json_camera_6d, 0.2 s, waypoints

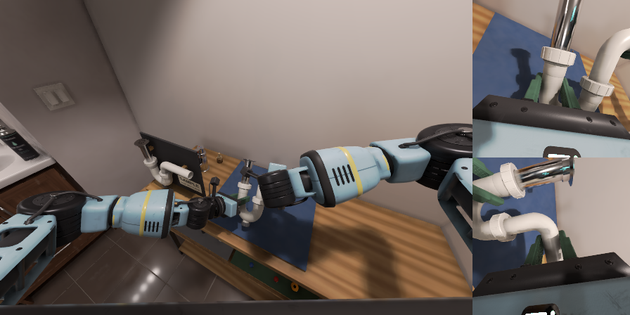R 130 81 548, 21 7 97, 18 -98 3, 30. L 26 159 627, 68 -4 73, 73 14 -67, 35. Base. Camera 1447, 0 -77 -64
{"right": {"position": [0.130, 0.081, 0.548], "rotation": [-0.960, -0.171, 0.221, 0.181, -0.983, 0.028], "gripper": 0.030}, "left": {"position": [0.026, 0.159, 0.627], "rotation": [0.076, -0.989, -0.125, 0.727, 0.141, -0.672], "gripper": 0.035}, "base": [0.000, 0.000, 0.000]}

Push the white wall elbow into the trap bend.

{"right": {"position": [0.130, 0.082, 0.548], "rotation": [-0.960, -0.173, 0.219, 0.184, -0.983, 0.030], "gripper": 0.000}, "left": {"position": [0.026, 0.158, 0.627], "rotation": [0.074, -0.989, -0.128, 0.728, 0.141, -0.670], "gripper": 0.025}, "base": [0.000, 0.000, 0.000]}
